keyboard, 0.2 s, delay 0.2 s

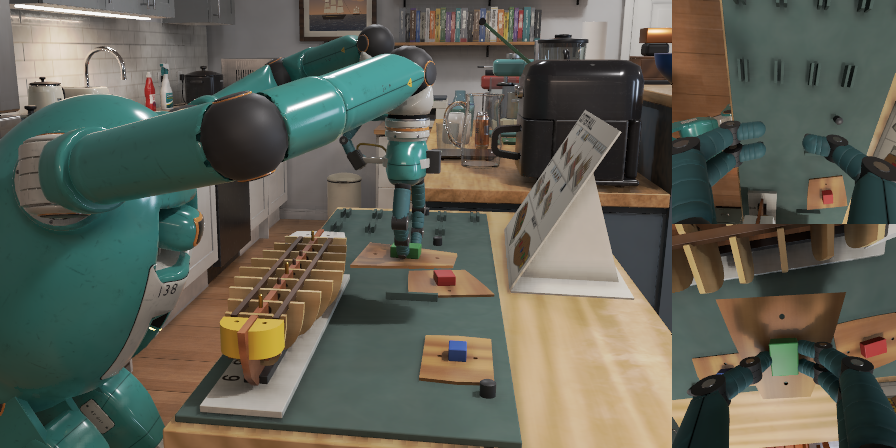R 96 263 1000, 0 100 0, 25 0 97, 24, tips 0 -21 144, 12 21 146, -12 21 146. L 77 220 1471, 0 100 -1, 99 0 -16, 35, tips 0 27 129, 12 -26 131, -12 -25 131. Base. Camera 384, 0 23 97, 100 0 0

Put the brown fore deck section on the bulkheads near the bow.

R> a9 r3 s7 e4 x15 index 0 1 1
